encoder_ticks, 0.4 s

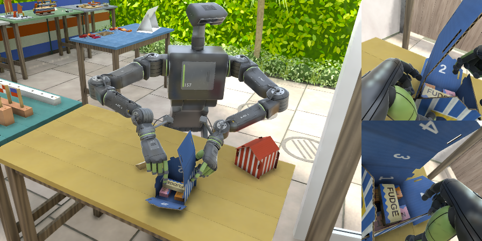R joints 81 48 -87 91 65 -46 29, 606 -199 882, 10 5 -99, 92 37 12, 48, tips 15 3 124, 15 90 125, 6 43 76, -10 40 66, -21 39 60. L joints 82 20 -104 90 17 -36 138, 588 -86 876, 17 -74 -65, -98 -16 -8, 44, tips 15 -7 120, 15 -90 126, 6 -44 73, -10 -40 65, -21 -40 58. Torso joints 363. Base. Camera 1516 -239 1578, -88 10 -46, 9 99 5
2971,2598,1054,3078,2789,1530,2374,48,15,3,124,15,90,125,6,43,76,-10,40,66,-21,39,60,2977,2278,867,3067,2242,1635,3621,44,15,-7,120,15,-90,126,6,-44,73,-10,-40,65,-21,-40,58,363,0,0,2048

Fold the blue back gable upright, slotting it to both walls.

2995,2441,1094,2708,2995,1481,2071,49,15,3,124,15,90,125,6,43,75,-10,40,66,-21,39,60,2976,2279,867,3069,2240,1633,3622,48,15,-4,124,15,-90,126,6,-44,75,-10,-40,66,-21,-39,59,363,0,0,2048
